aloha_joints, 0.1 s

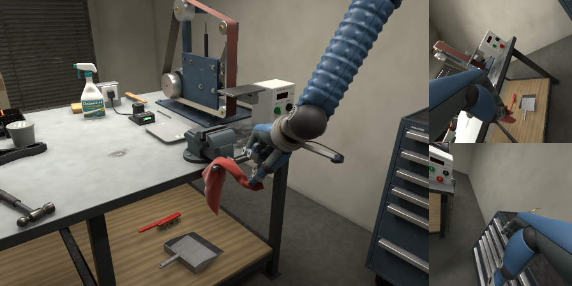R joints 128 1 55 102 82 55 -76, 642 102 1081, 0 0 -100, 100 0 0, 154, tips 26 -17 196, 37 167 199, 7 168 200, -22 168 194. L joints 127 22 -51 121 -37 57 3, 451 797 944, 9 43 -90, -99 -8 -14, 0, tips 26 -63 199, 30 -86 201, 11 -72 101, -19 -69 90. Torso joints 326. Camera -400 798 1421, 91 13 -40, 14 -99 0
[2.215, 0.391, -0.890, 2.104, -0.649, 0.994, 0.055, 0.00, 0.026, -0.063, 0.199, 0.030, -0.086, 0.201, 0.011, -0.072, 0.101, -0.019, -0.069, 0.090, 2.235, 0.011, 0.957, 1.785, 1.437, 0.967, -1.329, 1.00, 0.026, -0.017, 0.196, 0.037, 0.167, 0.199, 0.007, 0.168, 0.200, -0.022, 0.168, 0.194, 0.326]

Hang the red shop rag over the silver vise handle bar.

[2.146, 0.433, -0.847, 2.060, -0.614, 1.015, 0.035, 0.00, 0.028, -0.080, 0.193, 0.033, -0.068, 0.195, 0.011, -0.071, 0.102, -0.019, -0.069, 0.089, 2.234, 0.011, 0.956, 1.784, 1.438, 0.967, -1.330, 1.00, 0.026, -0.017, 0.196, 0.037, 0.167, 0.199, 0.007, 0.168, 0.200, -0.022, 0.168, 0.194, 0.327]
